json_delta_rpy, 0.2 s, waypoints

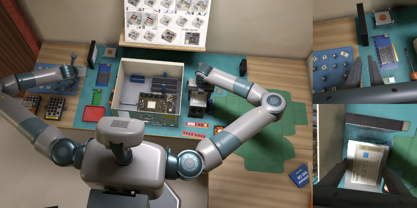R 536 -288 977, 0 0 -100, 0 -100 0, 86. L 644 377 979, 57 0 -82, 0 -100 0, 18. Base. Camera -239 -163 2401, 45 6 -89, 11 -99 -1

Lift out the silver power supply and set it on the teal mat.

{"right": {"position": {"x": -1.0, "y": 0.4, "z": 0.3}, "rotation": {"roll": 0.0, "pitch": -0.1, "yaw": 0.0}, "grip": 0.81}, "left": {"position": {"x": -0.5, "y": 0.2, "z": 0.2}}, "base": {"forward": 0.1, "left": -0.1, "turn_left": 0.0}}
